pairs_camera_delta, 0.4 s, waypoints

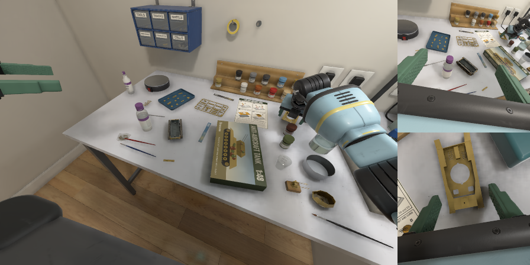R 408 -67 617, 30 35 89, 77 46 -44, 77. L -329 -121 305, 69 -25 68, 70 49 -53, 110. Base. Head 16 46. Camera 429, 0 -69 -72

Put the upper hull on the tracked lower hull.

R: position x=+3 y=+4 z=+11 rotation rx=+0.1 ry=+0.0 rz=+0.0 | L: position x=+0 y=+0 z=+0
